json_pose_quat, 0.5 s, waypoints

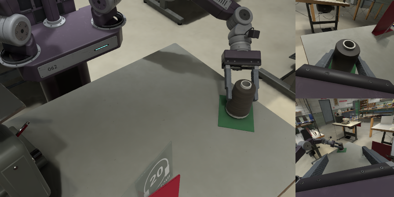R 372 -225 412, 60 74 -31, 79 -61 7, 110. L 686 283 74, 67 -56 -49, -64 -76 0, 67. Camera 983 -297 686, -55 41 -73, 60 80 -1
{"right": {"position": [0.372, -0.225, 0.412], "rotation": [0.231, -0.716, -0.375, -0.541], "gripper": 0.110}, "left": {"position": [0.686, 0.283, 0.074], "rotation": [0.173, 0.811, -0.296, 0.474], "gripper": 0.067}}

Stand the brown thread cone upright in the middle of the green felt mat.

{"right": {"rotation": [0.231, -0.716, -0.375, -0.542]}, "left": {"position": [0.686, 0.281, 0.075], "rotation": [0.173, 0.810, -0.298, 0.474], "gripper": 0.057}}
